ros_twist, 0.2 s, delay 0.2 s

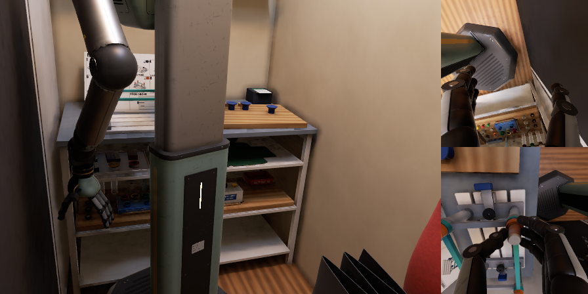R 366 -229 971, 0 0 -100, -94 34 0, 18, tips 0 -18 144, 23 13 145, 0 17 145, -23 14 145. L 75 251 670, 0 2 -100, 66 75 2, 126, tips 0 76 145, 23 -74 147, 0 -74 147, -23 -74 147. Base. Camera -929 575 1301, 71 -61 -35, -63 -78 6

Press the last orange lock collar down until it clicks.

right_twist: {linear: {x: 0.000, y: 0.000, z: 0.010}, angular: {x: 0.00, y: 0.00, z: 0.00}}
right_gripper: {position: 0.018}
right_thumb: {thumb_x: 0.000, thumb_y: -0.026, thumb_z: 0.006}
right_index: {index_x: 0.000, index_y: 0.000, index_z: 0.000}
right_middle: {middle_x: 0.000, middle_y: 0.023, middle_z: 0.001}
right_ring: {ring_x: 0.000, ring_y: 0.000, ring_z: 0.000}
left_twist: {linear: {x: 0.000, y: 0.000, z: 0.000}, angular: {x: 0.00, y: 0.00, z: 0.00}}
left_gripper: {position: 0.126}
left_thumb: {thumb_x: 0.000, thumb_y: 0.000, thumb_z: 0.000}
left_index: {index_x: 0.000, index_y: 0.000, index_z: 0.000}
left_middle: {middle_x: 0.000, middle_y: 0.000, middle_z: 0.000}
left_ring: {ring_x: 0.000, ring_y: 0.000, ring_z: 0.000}
cmd_vel: {linear: {x: 0.000, y: 0.000}, angular: {z: 0.00}}
